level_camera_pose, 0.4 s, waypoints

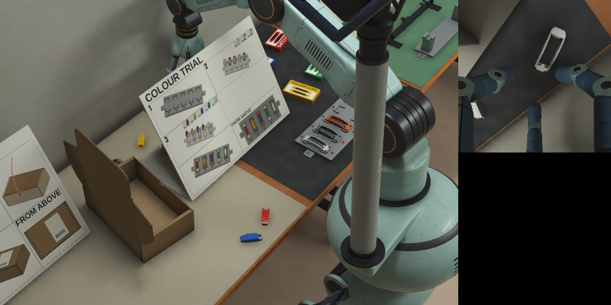R -105 1255 1541, 1 100 0, -90 1 44, 53, tips 0 -34 147, 30 17 147, -30 17 147. Base. Camera 2131, 0 71 70, 100 0 0
R474814635501600500410501544053t500500500i500500500m500500500 B500500500

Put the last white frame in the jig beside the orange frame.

R467824629501600500407500537053
